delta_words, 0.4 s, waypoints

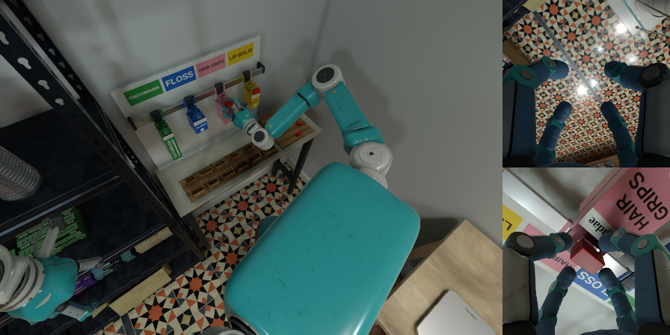R -73 674 698, -59 0 81, -81 -3 -59, 40, tips 0 -26 122, 24 0 122, 0 27 122, -24 0 122. L -289 460 26, -1 100 0, 66 0 75, 48, tips 0 31 123, 30 0 124, 0 -30 124, -30 0 124. Base. Camera 976, 1 86 52, 100 -1 0

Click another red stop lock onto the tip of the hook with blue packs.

R right 6 up 1 near 7 open 1t500499500i502500500m500500501r496500501 L right 0 open 1t500500500i500500500m500500500r500500500 B500500500
